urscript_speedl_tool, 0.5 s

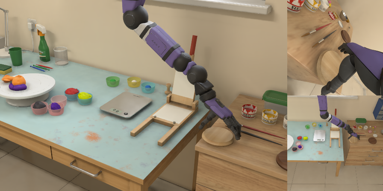R 292 701 1113, -9 98 -19, 88 -1 -48, 93, tips 15 -26 115, 21 120 109, 4 121 112, -13 122 109, -29 116 87. Base. Camera 773, 0 44 90, 100 -1 0

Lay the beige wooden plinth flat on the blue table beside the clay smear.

speedl(in_tool([0.004, 0.000, 0.026, -0.01, -0.02, 0.00]), a=5)
rq_move(0)
set_thumb([0.000, 0.000, 0.000])
set_index([0.000, 0.000, 0.000])
set_middle([0.000, 0.000, 0.000])
set_ring([0.000, 0.000, 0.000])
set_little([0.000, 0.000, 0.000])
set_base([0.000, 0.000, 0.000])
